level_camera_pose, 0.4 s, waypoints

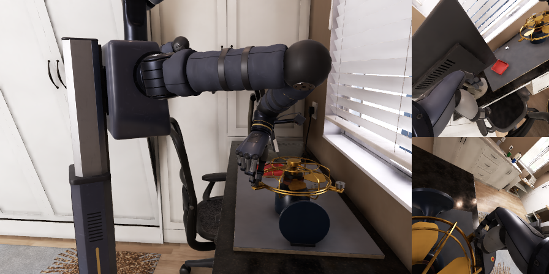R 136 311 776, 0 100 0, -60 0 -80, 9, tips 15 29 124, 16 63 125, 7 45 63, -10 43 56, -22 42 51. L -4 94 1290, -1 100 1, -100 -1 9, 56, tips 15 -11 124, 23 -83 125, 7 -82 125, -10 -40 66, -21 -39 60. Base. Camera 454, 0 23 97, 100 2 0
R534578444500600500440500420009t500500500i500500500m500500500r500500500l500500500 L499524573499600501400499509056t500500500i500500500m500500500r500500500l500500500 B500500500

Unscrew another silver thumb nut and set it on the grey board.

R534578444500600500410500457016t500495500i500504500m500500501r501499500 L499524572499600500400499508056r500500501l501500500
